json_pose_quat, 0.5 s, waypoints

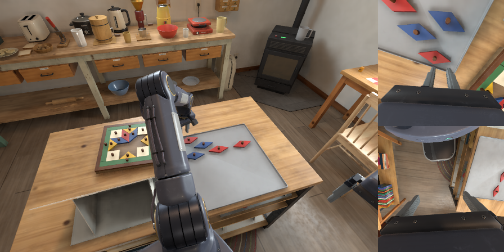R 378 2 398, 0 0 -100, 0 100 0, 110. L 294 659 82, -1 2 -100, -100 -5 1, 27. Base. Head 62 46. Camera 10 72 802, 33 61 -72, 88 -47 0
{"right": {"position": [0.378, 0.002, 0.398], "rotation": [0.001, 0.000, -1.000, 0.000], "gripper": 0.110}, "left": {"position": [0.294, 0.659, 0.082], "rotation": [0.005, -0.725, 0.688, 0.011], "gripper": 0.027}, "base": [0.000, 0.000, 0.000], "head": [1.077, 0.802]}

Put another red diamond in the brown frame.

{"right": {"rotation": [0.000, 0.000, -1.000, 0.000]}, "left": {"position": [0.315, 0.645, 0.057], "rotation": [0.000, -0.708, 0.706, 0.002]}}
